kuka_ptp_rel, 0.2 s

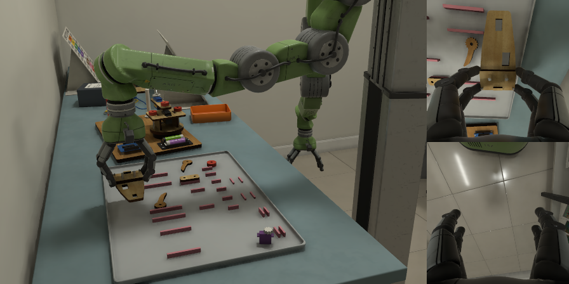R joints 92 1 -10 70 160 72 60, 71 -458 520, 0 0 -100, 99 13 0, 126, tips 18 -74 147, 18 74 147, -18 74 147, -18 -74 147. L joints 21 21 48 34 135 128 -44, 586 391 888, 2 0 -100, 92 38 1, 59, tips 18 37 146, 18 -38 146, -18 -37 146, -18 37 146. Torso joints 705. Base. Camera 314 1284 1314, 8 -93 -36, -100 -7 -3

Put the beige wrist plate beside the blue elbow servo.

L: PTP_REL {A1 -0.02, A2 0.22, A3 3.38, A4 -1.21, A5 -2.68, A6 4.09, A7 -2.64}
L: GRIP(43.7)
